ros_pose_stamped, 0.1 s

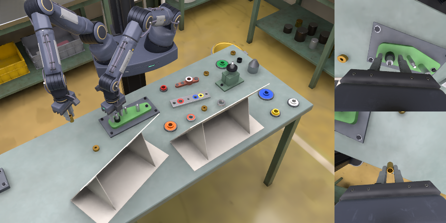R 417 -412 954, 0 0 -100, 71 -71 0, 19. L 448 -204 902, 0 0 -100, -48 88 0, 45. Base. Camera 1497 -267 2091, -63 19 -75, 32 95 -3
right_pose: {position: {x: 0.4167, y: -0.4115, z: 0.9544}, orientation: {x: -0.924, y: -0.383, z: 0.000, w: 0.002}}
right_gripper: {position: 0.0189}
left_pose: {position: {x: 0.4480, y: -0.2038, z: 0.9017}, orientation: {x: -0.246, y: 0.969, z: -0.002, w: 0.000}}
left_gripper: {position: 0.0448}
base: {forward: 0.0000, left: 0.0000, turn_left: 0.000}

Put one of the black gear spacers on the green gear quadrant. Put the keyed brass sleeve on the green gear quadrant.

right_pose: {position: {x: 0.4134, y: -0.4028, z: 0.9558}, orientation: {x: -0.921, y: -0.391, z: 0.000, w: 0.003}}
right_gripper: {position: 0.0000}
left_pose: {position: {x: 0.4482, y: -0.2009, z: 0.9350}, orientation: {x: -0.242, y: 0.970, z: -0.002, w: 0.001}}
base: {forward: 0.0001, left: 0.0000, turn_left: 0.000}
